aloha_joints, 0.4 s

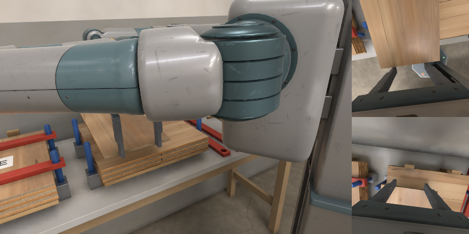R joints 87 28 -86 83 -95 92 -91, 699 -169 190, 3 -2 -100, -57 -82 0, 96. L joints 87 24 -89 139 -89 92 80, 358 69 186, -4 3 -100, -57 -82 0, 97. Torso joints 679. Base. Camera 10 552 524, 41 -83 -39, -90 -43 -2
[1.525, 0.417, -1.551, 2.421, -1.556, 1.613, 1.394, 0.75, 1.527, 0.495, -1.503, 1.444, -1.661, 1.610, -1.586, 0.75, 0.679, 0.000, 0.000, 0.000]

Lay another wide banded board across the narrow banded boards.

[1.530, 0.416, -1.546, 2.420, -1.592, 1.609, 1.402, 0.75, 1.521, 0.486, -1.495, 1.441, -1.624, 1.618, -1.590, 0.75, 0.679, 0.000, 0.000, 0.000]
